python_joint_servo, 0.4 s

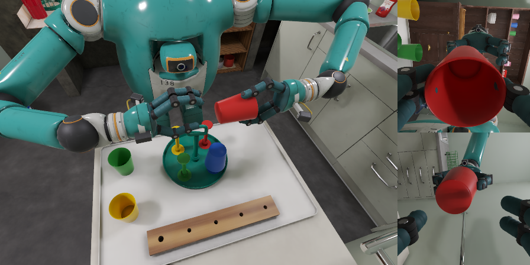R joints 49 60 -34 116 143 -38 -66, 402 -25 308, -1 100 -3, 1 3 100, 75, tips 0 -47 145, 12 45 147, -12 45 146. L joints 74 86 -74 116 9 43 -108, 401 104 296, 0 -100 -10, 0 -10 100, 58, tips 0 40 145, 12 -36 147, -12 -35 147. Torso joints 471. Base. Camera 683 -112 628, -57 20 -80, 28 96 4
right.servo_j([0.851, 1.050, -0.588, 2.032, 2.492, -0.665, -1.149])
right.gripper.move(0.075)
right.move_thumb(0.000, -0.047, 0.145)
right.move_index(0.012, 0.045, 0.147)
right.move_middle(-0.012, 0.045, 0.146)
left.servo_j([1.292, 1.503, -1.288, 2.019, 0.152, 0.758, -1.893])
left.gripper.move(0.058)
left.move_thumb(0.000, 0.040, 0.145)
left.move_index(0.012, -0.036, 0.147)
left.move_middle(-0.012, -0.035, 0.147)
torso.move(0.471)
base.move(0.000, 0.000, 0.000)

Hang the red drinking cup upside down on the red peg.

right.servo_j([0.857, 0.982, -0.596, 2.034, 2.444, -0.628, -1.126])
right.move_thumb(0.000, -0.046, 0.145)
left.servo_j([1.234, 1.469, -1.235, 2.009, 0.246, 0.769, -1.973])
left.gripper.move(0.043)
left.move_thumb(0.000, 0.029, 0.144)
left.move_index(0.012, -0.027, 0.146)
left.move_middle(-0.012, -0.026, 0.146)
